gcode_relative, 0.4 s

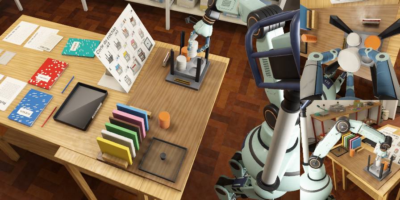R 507 -167 210, 21 42 -88, -10 -89 -44, 49, tips 0 -32 146, 28 17 146, -28 17 146. Base. Camera -40 807 1257, 40 -44 -80, -79 -61 -6

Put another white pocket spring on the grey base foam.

G91 G1 X-22.7 Y18.9 Z-66.2 A0.3 B-1.0 C-7.1 S33.6
